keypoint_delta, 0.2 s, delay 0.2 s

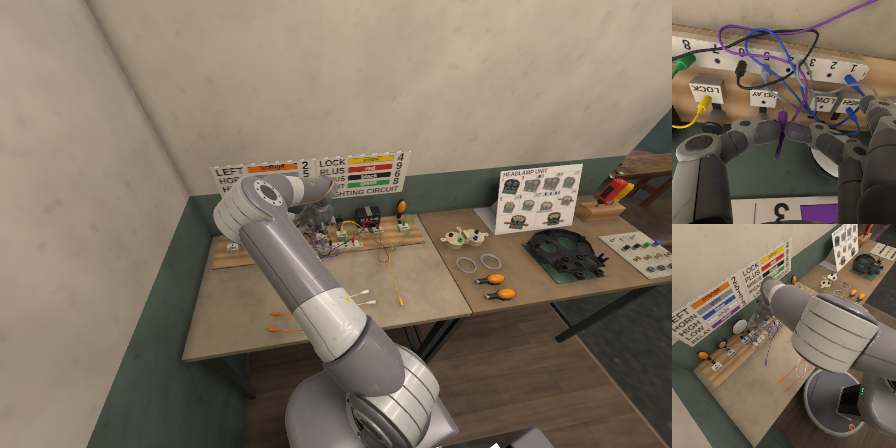R -87 761 733, -16 95 27, -96 -8 -27, 4, tips 0 -16 159, 30 95 176, 0 11 161, -30 94 176. Base. Camera 888, 0 71 71, 100 0 0

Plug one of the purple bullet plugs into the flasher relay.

R513548513504476552513482553t500517489i500499500m500475482r500500500 B500500500
